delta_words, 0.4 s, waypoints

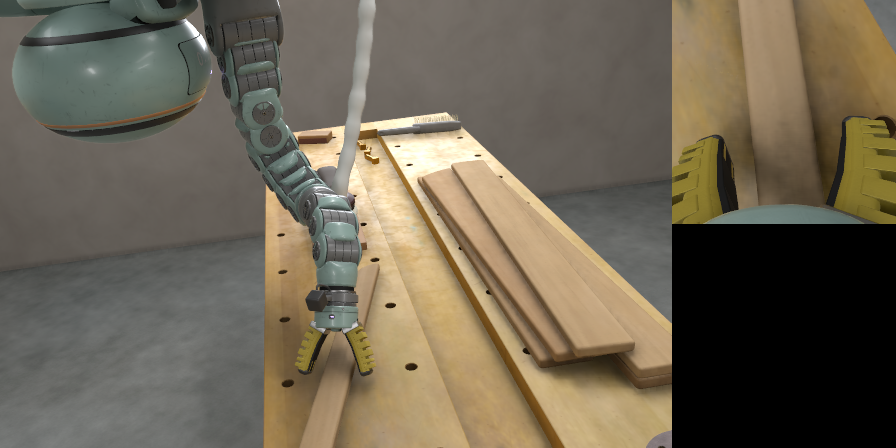R -68 619 859, -10 83 -55, -98 0 18, 69. Camera 644, -4 40 92, 99 11 0

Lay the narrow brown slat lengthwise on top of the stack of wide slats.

R down 5 near 1 tipaway 0 close 1
